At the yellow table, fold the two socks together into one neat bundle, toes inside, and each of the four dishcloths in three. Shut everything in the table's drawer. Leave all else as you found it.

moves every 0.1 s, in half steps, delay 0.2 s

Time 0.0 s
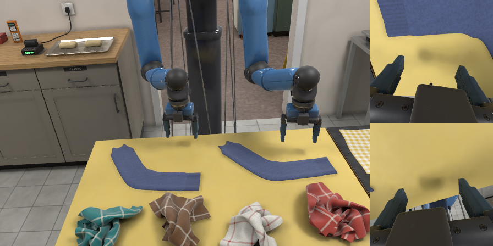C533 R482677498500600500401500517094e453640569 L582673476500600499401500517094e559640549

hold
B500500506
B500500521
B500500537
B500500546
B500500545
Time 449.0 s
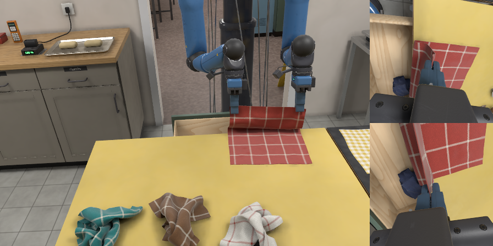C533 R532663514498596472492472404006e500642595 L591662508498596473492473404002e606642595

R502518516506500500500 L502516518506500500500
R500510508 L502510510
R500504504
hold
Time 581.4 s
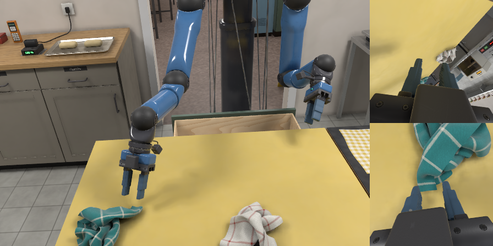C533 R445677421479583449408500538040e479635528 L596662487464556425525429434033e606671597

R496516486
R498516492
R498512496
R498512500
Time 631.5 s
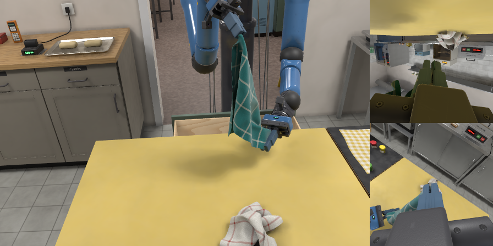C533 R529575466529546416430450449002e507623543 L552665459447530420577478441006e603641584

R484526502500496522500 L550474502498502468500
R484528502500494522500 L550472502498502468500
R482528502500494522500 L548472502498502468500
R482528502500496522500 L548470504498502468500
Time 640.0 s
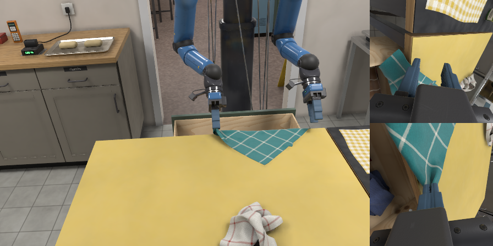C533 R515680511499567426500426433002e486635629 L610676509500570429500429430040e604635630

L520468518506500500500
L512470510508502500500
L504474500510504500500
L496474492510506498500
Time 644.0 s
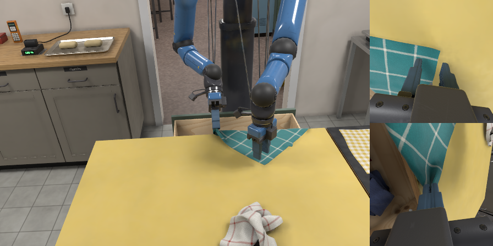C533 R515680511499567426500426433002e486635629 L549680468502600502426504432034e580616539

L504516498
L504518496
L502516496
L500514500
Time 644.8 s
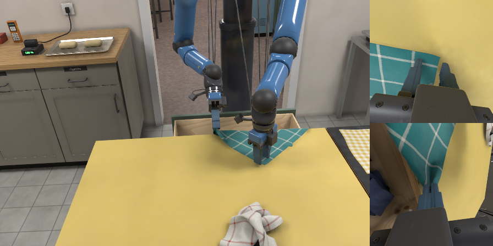C533 R515680511499567426500426433002e486635629 L550685467502600502426503432034e580615538

hold
L500500500
hold
hold
hold
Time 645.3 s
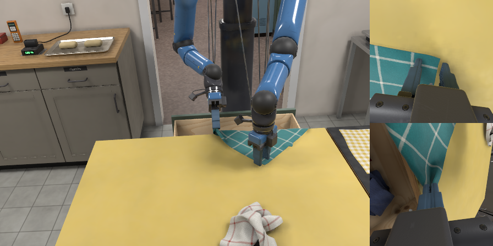C533 R515680511499567426500426433002e486635629 L550686467502600502426503432034e580615538

L500500500500500500496
hold
L500498500500500500492
hold
L500500500500500500495
L500500500500500500497
L500500500500500500497
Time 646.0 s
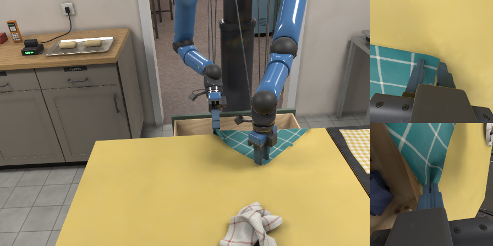C533 R515680511499567426500426433002e486635629 L550686467502600502426503432021e580615538

hold
hold
L500498502500500500496
hold
L500500500
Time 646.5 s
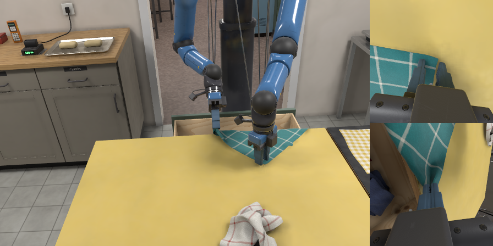C533 R515680511499567426500426433002e486635629 L550686467502600502426503432023e580615538

L500500500500500500496
hold
L500500500500500500494
hold
hold
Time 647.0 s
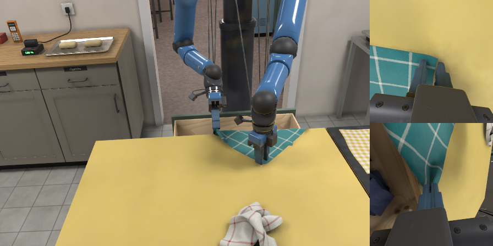C533 R515680511499567426500426433002e486635629 L550686467502600502426503432019e580615538

hold
L500500500500500500497
hold
L500498500500500500497
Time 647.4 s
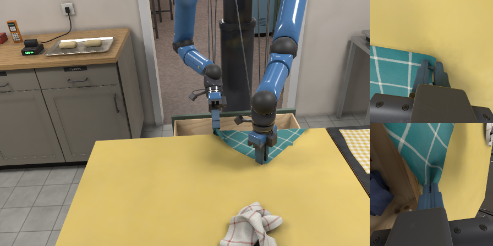C533 R515680511499567426500426433002e486635629 L550686467502600502426503432010e580615538

hold
L500498500500500500497
L500496500
L500496500
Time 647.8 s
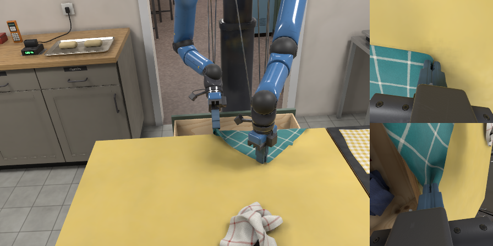C533 R515680511499567426500426433002e486635629 L550686467502600502426503432001e580615538

hold
L500496500
hold
hold
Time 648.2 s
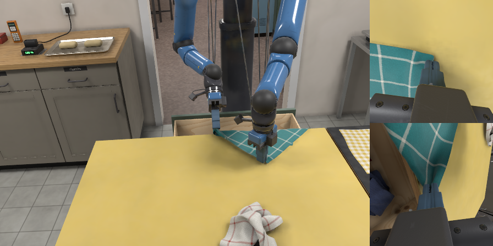C533 R515680511499567426500426433002e486635629 L550685467502600502426503432001e580615538

hold
R500494500 L502492500496500498500
R502486498 L502482500492498496500
R502476496 L504472502488494496500
R502470496 L508464502486494498500
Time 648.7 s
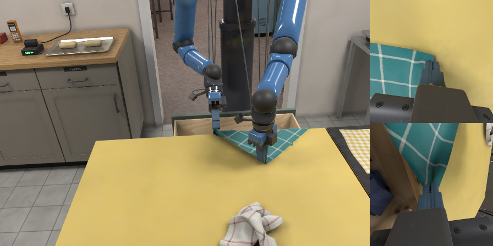C533 R515679511499567426500426433002e486635629 L550684467503600500427502432001e580617540

R504466494 L512456502484492498500
R504460490 L516452500482490498500
R504456486 L518450500480490500500
R506454482 L520448500480490502500
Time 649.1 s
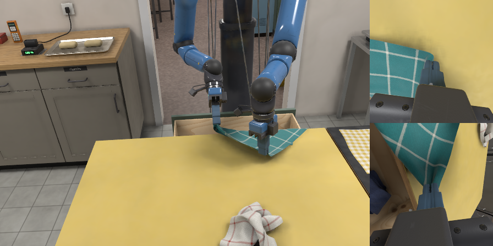C533 R516673510499567426500426433002e486636628 L551676467505599491430497429001e582622545

R508448478 L524442498478486506500
R510442472498500500500 L530436496476484508500
R512436466 L536432494474482508500
R514432460498500500500 L540430492472480510500
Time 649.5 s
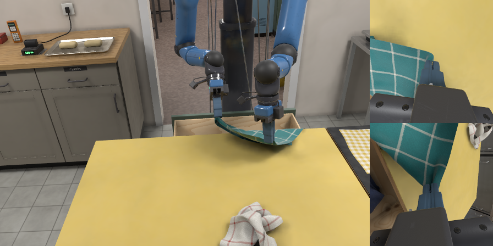C533 R517661506499567425500425433002e489638621 L557662467504596473438481424001e587629554

R514430458 L540428492474480512500
R512430456498500500500 L540428492474480514500
R512432454496500500500 L538428490476482514500
R514432454 L536430490478484512500
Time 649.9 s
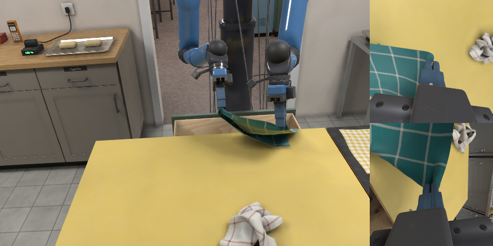C533 R520646497500565424500424435002e495641607 L565646465501589454452460422001e591632559

R514432456496502500500 L532430490478484512500
R514432454 L532432490480486512500
R516432452496500500500 L532432490482486512500
R516432450 L530432488482486512500
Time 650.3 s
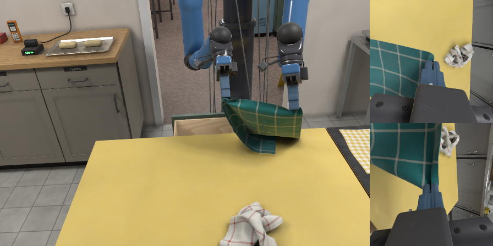C533 R523631487499563423499423437002e502641590 L573631463499580439467442425001e594633559

R514432450496500500500 L530432486482486512500
R514432448496500500500 L530432486482486512500
R516432446496500500500 L530430486482488512500
R516430444494500500500 L528432484484488512500
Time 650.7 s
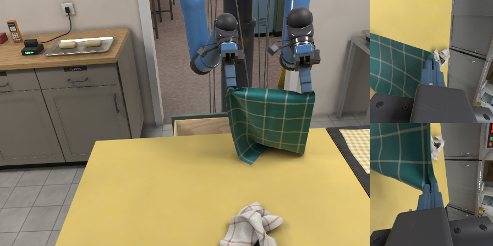C533 R526618477499562421499421438002e507639576 L579618461498572430479432430001e595632557

R516430442494500502500 L528432482484488512500
R516432442496500502500 L526434484486488512500
R512446454496500500500 L520448486490492510500
R506462470 L514464490492494506500
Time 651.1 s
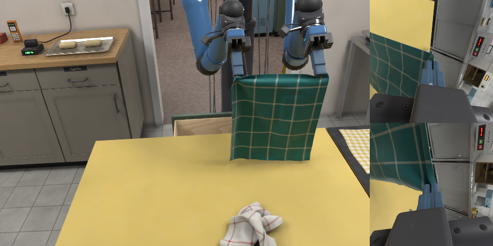C533 R530601462499559419500419441002e514628554 L586600457499561421494421439001e597628550

R502480486 L508482496
R500494496498500500500 L502492502
L500498502
hold
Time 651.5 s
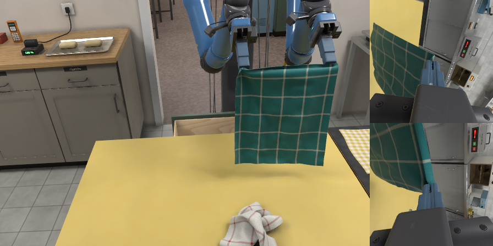C533 R531594456499558418500418442002e516625549 L589594455499558418500418442001e597626547

hold
hold
R500498502
hold
